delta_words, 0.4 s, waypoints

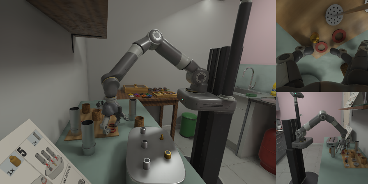R -135 398 682, 3 100 5, 42 -5 90, 48, tips 0 -37 158, 30 122 159, 0 34 160, -30 122 159. Base. Camera 419, 1 24 97, 100 -4 0

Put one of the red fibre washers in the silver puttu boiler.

R down 11 tipaway 0 open 1t500499501i500504496m500500500r500503497
